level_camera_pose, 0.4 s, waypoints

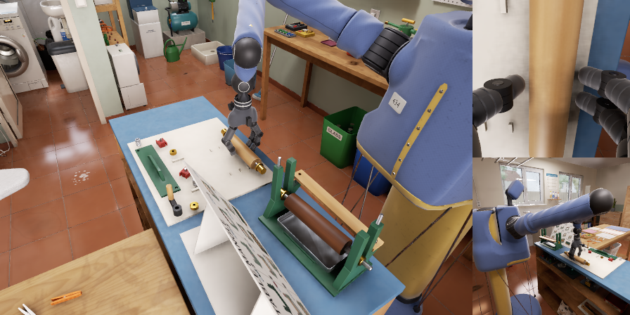R 19 672 906, -1 100 1, 87 0 50, 57, tips 0 -40 176, 15 38 178, -15 39 178. Base. Camera 1595, 0 62 78, 100 0 0
R505668476499600501587500550057t500500500i500500500m500500500 B500500500

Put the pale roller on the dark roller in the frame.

R505668476501600501587499550041t500509500i500491500m500493500
